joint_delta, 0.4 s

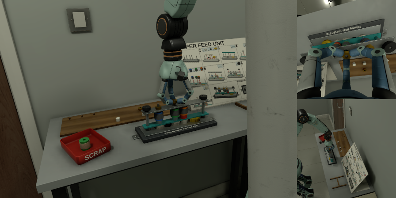R joints -9 22 118 -3 32 -36, 402 65 97, 0 0 -100, 68 73 0, 17, tips 0 -17 132, 15 8 131, -14 8 132. Torso joints 271. Base. Camera -199 371 357, 89 -31 -34, -36 -93 -7

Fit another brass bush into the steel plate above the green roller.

R500509501499490500485t500502499i497499498m503498498 B500500500
